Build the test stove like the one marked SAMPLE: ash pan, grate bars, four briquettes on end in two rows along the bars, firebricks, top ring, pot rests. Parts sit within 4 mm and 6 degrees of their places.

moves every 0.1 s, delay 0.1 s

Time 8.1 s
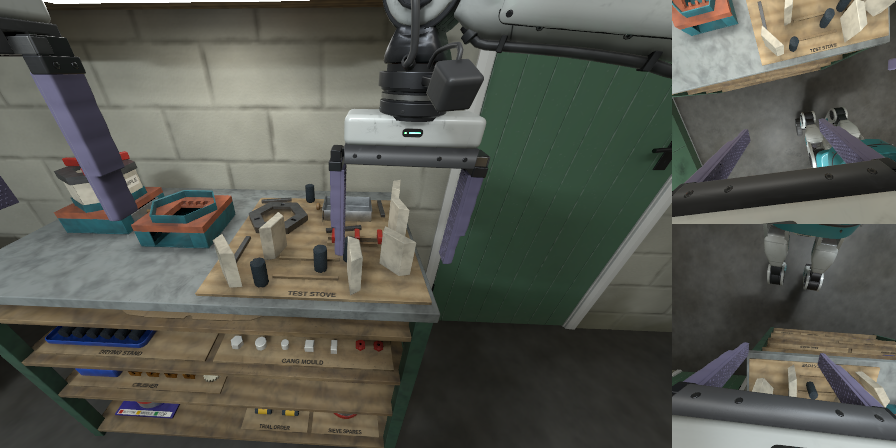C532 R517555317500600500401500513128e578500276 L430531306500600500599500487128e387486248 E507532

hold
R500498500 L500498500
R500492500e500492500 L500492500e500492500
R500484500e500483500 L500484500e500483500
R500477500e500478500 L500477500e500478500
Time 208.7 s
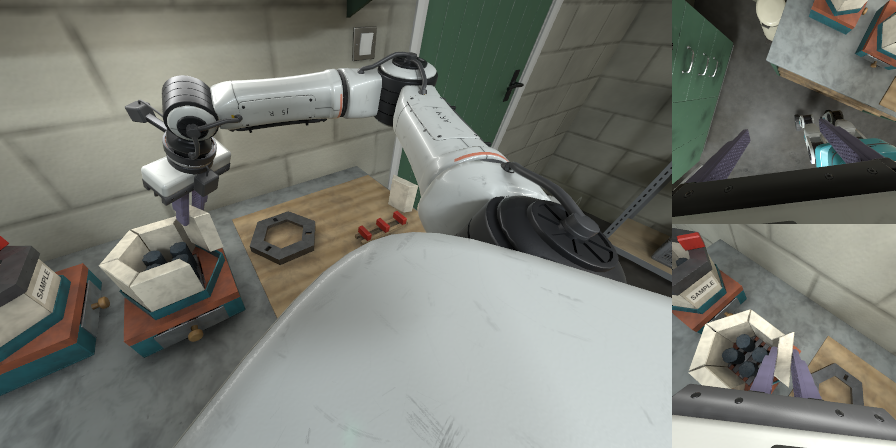C541 R422586352457587524549500587025e523527355 L400527193500600500547500588128e440482133 E438541

hold
R500498499
hold
hold
R500499500
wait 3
R499500499
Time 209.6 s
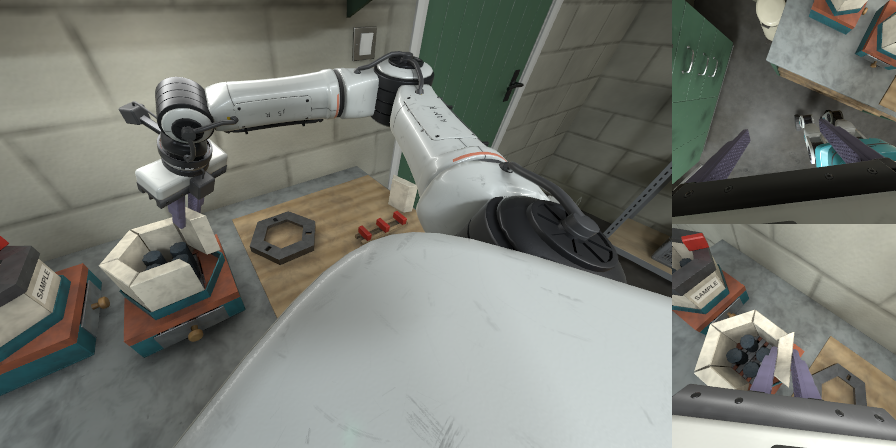C541 R421586351457587524549500587025e523527355 L400527193500600500547500588128e439482133 E438541

R497502497501499500500
R497504497
R499505498
R500505499500500501500
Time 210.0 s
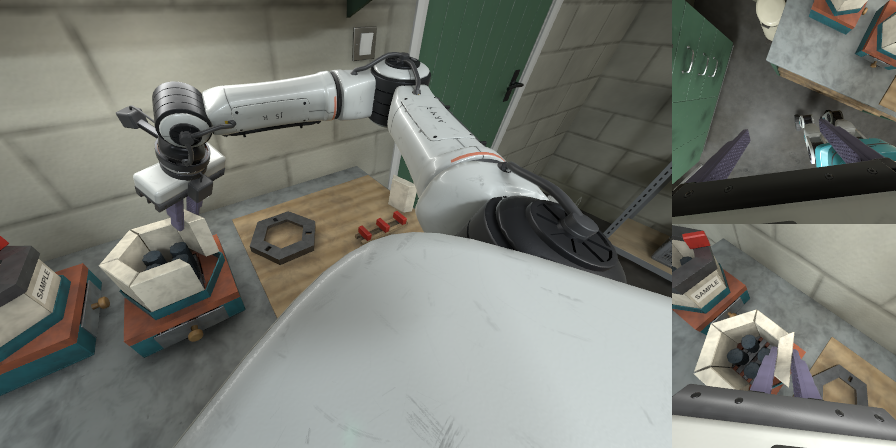C541 R420587350457587524549500587025e521528355 L400527193500600500547500588128e439482133 E438541

R500506500
R500509500
R500511500
R500509500
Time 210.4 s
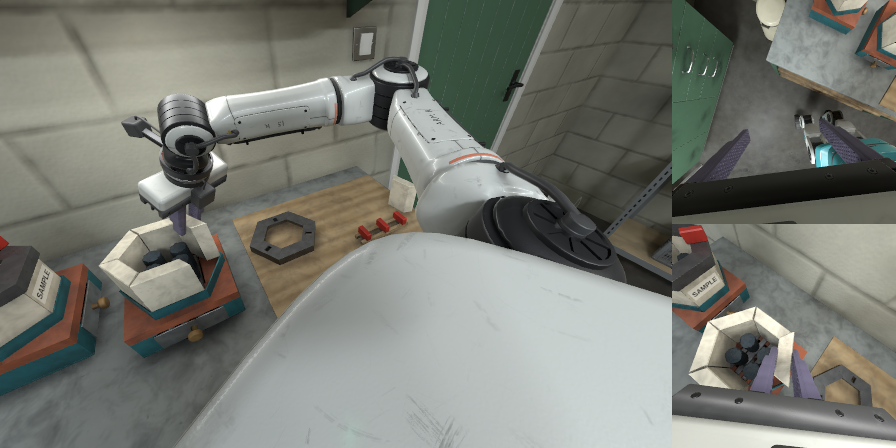C541 R420591350456586524549500587025e522529355 L400527193500600500547500588128e439482133 E438541

R501506500
R501503500
hold
hold
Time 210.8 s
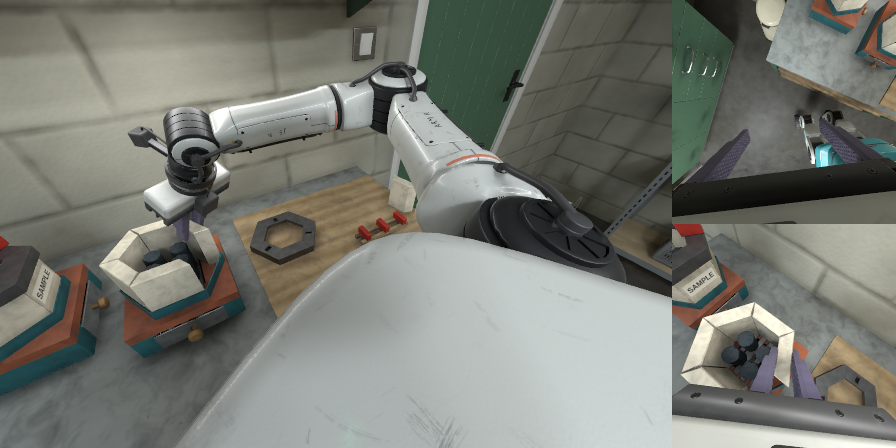C541 R420594350456586524549500587025e522530356 L400527193500600500547500588128e439482133 E438541

hold
hold
hold
hold
R500501500500500500510
R500501500500500500508
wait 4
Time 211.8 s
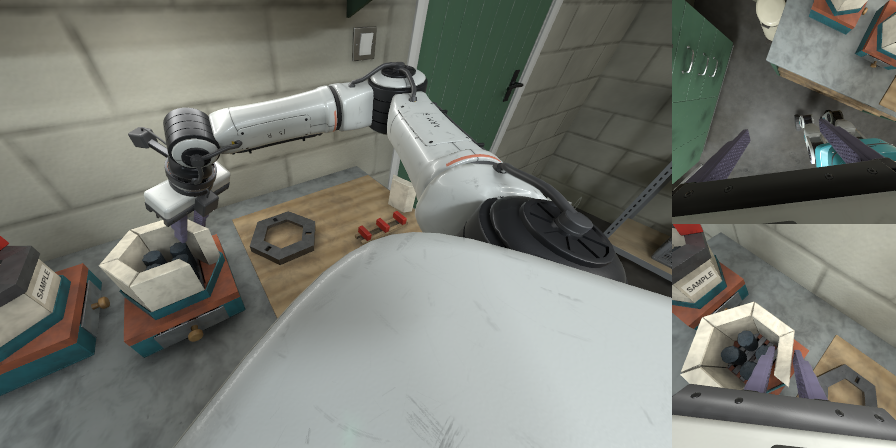C541 R420594350456587524549500587033e521530356 L400527193500600500547500588128e439482133 E438541

R500497500
R500491500
R501483501500500500510e500491499
R503475502
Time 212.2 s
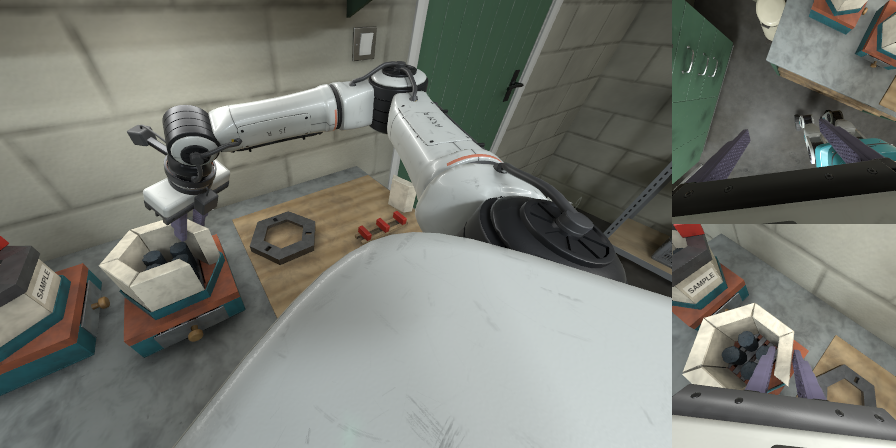C541 R420593350456586524549500587033e522530355 L400527193500600500547500588128e439482133 E438541

R511475506499501498500
R523481512499502497500
R535489519498503497500
R544497524497503496500
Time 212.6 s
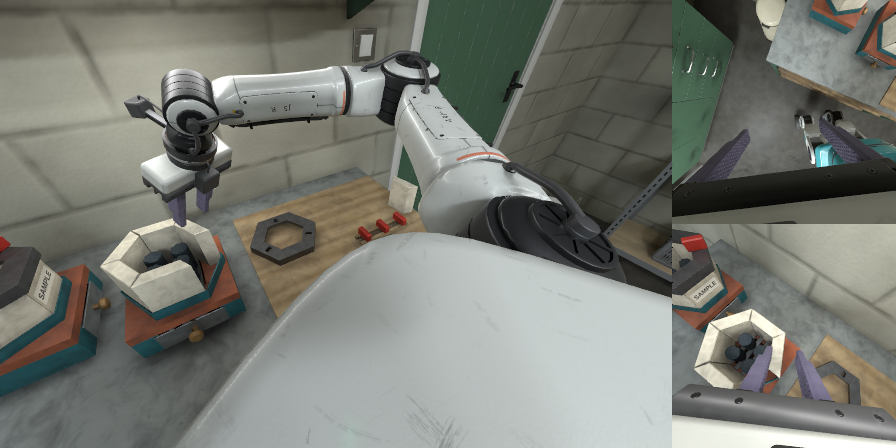C541 R426584353458588524550500587043e526527356 L400528193500600500547500588128e439482133 E438541

R548502526497503495500
R549505525497503494500
R548507526497504494500
R548507526497504495500
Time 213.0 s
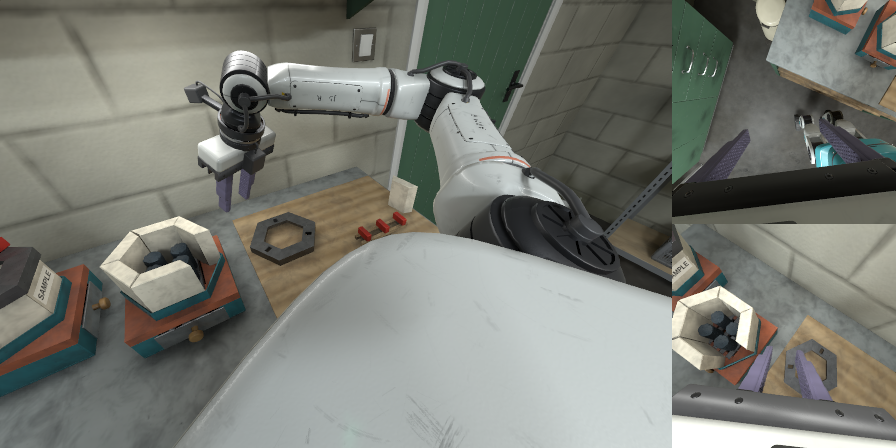C541 R449584365466592522554500584043e548532354 L400527193500600500547500588128e439482132 E438541

R549507526497503495500
R549507526497503495500
R548508526497504495500
R548508525497504495500
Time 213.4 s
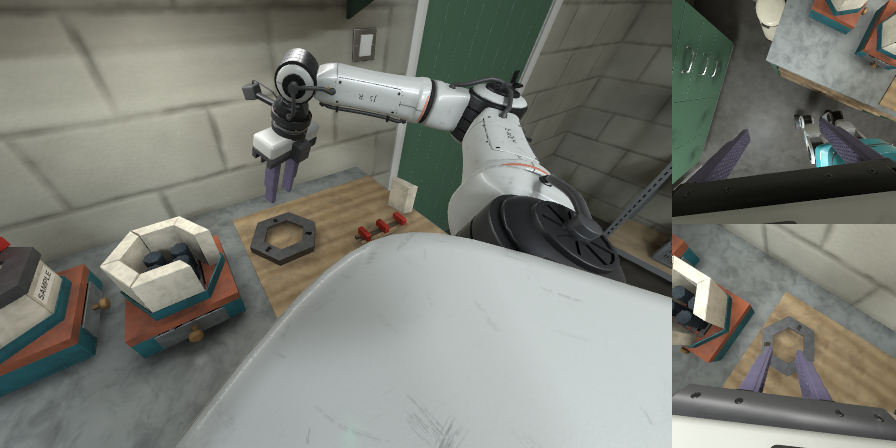C541 R470587376474595519558500581043e562537350 L400527193500600500547500588128e439482132 E438541

R549507526497504495500
R549507526497503495500
R548507525496503495500e515510491 Le501500500
R548507525496504495500
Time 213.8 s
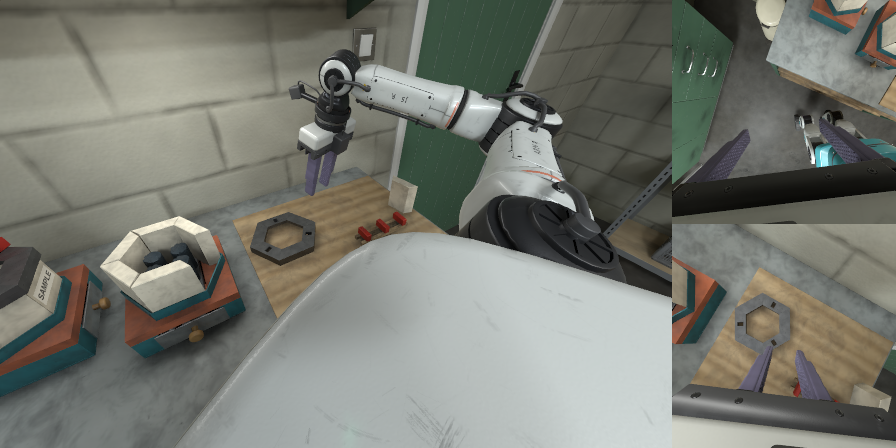C541 R489590386480597515562500578043e570540346 L400527193500600500547500588128e439482132 E438541

R548507526497504495500
R549507525497504495500
R548506525497503495500
R548506526497503495500
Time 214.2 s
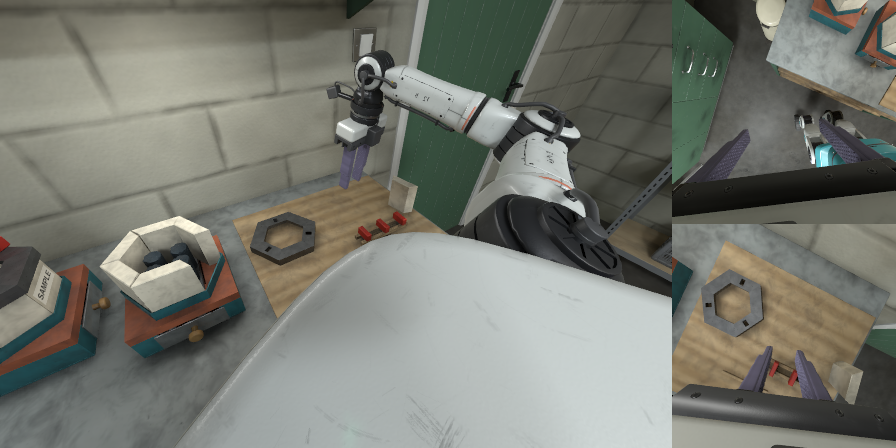C541 R511593397487599510567501575043e575543343 L400527193500600500547500588128e439482133 E438541

R548507526497504495500
R549507525497504495500
R547506525497503495500
R545506524497503495500
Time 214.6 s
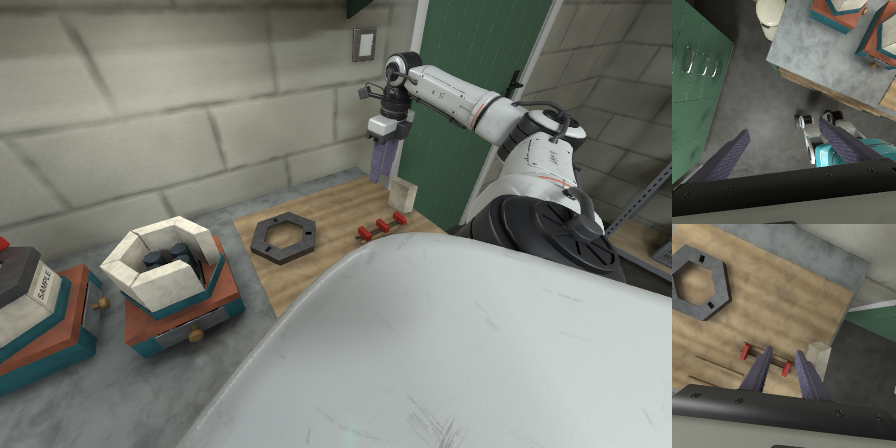C541 R532596408494600505570500571043e576542342 L400527193500600500547500588128e439482133 E438541

R538505521497503496500
R527504515498502497500
R515502509
hold
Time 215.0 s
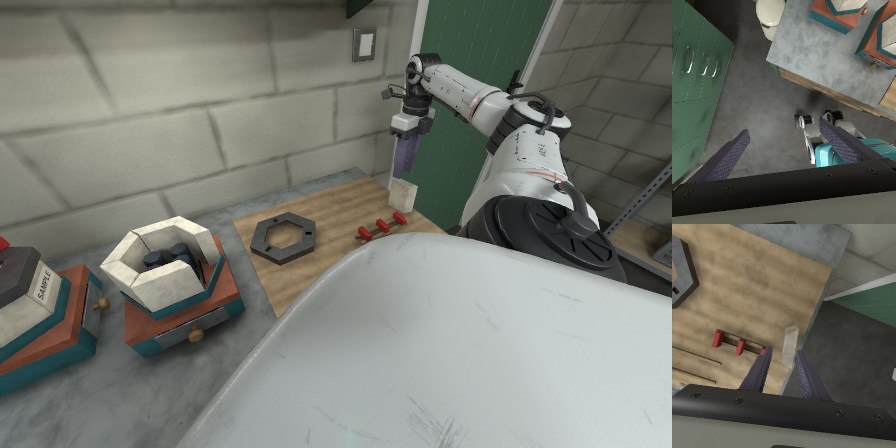C541 R549598417499600500573501568043e571540345 L400527193500600500547500588128e439482132 E438541

R501500501
hold
hold
hold
hold
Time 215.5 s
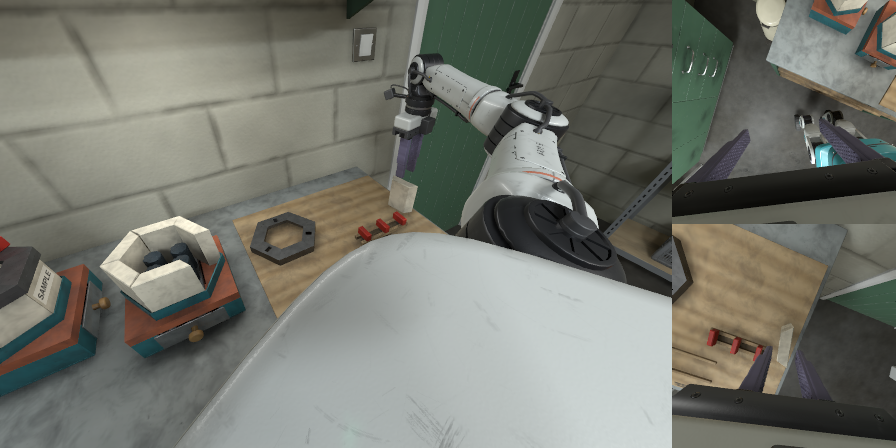C541 R550598418500600500573500568043e571540346 L400527193500600500547500588128e439482133 E438541

hold
R500507500
R500514501
R500521501
R500525501
